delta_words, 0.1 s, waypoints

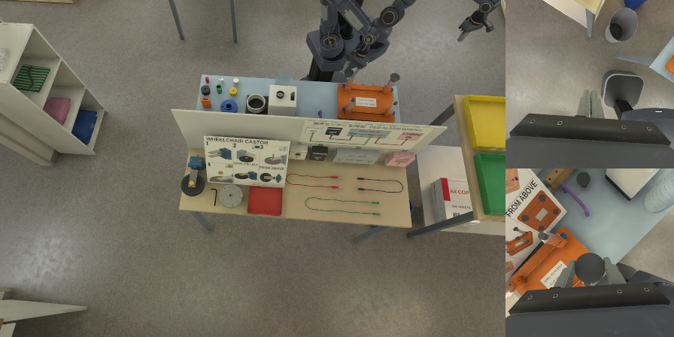R 509 1361 1079, -24 94 -24, -70 0 71, 52. L 1137 1313 1268, 0 100 0, -95 0 -32, 2. Base. Camera 1570, -1 93 36, 100 1 0

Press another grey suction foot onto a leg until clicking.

R right 18 up 16 away 10 ccw 1 close 10 L right 0 open 4 B500500501
